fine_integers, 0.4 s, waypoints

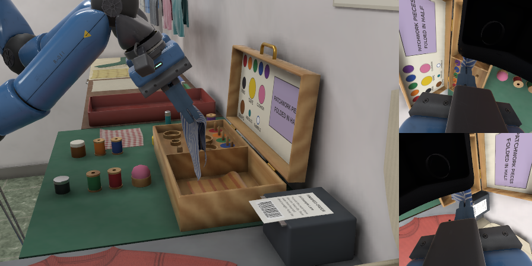R 575 -302 964, 51 0 -86, 86 0 51, 2. L 575 -178 965, 51 0 -86, -86 1 -51, 2. Base. Camera 453 -1056 1177, 17 94 -31, 98 -19 -3
57463,-30231,96398,19233,19221,5283,190,57457,-17821,96505,-19150,19273,-5190,179,0,0,0

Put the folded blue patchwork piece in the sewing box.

69316,-30631,91196,18816,18836,5772,0,69426,-18121,91215,-18865,18830,-5703,0,-5,18,2
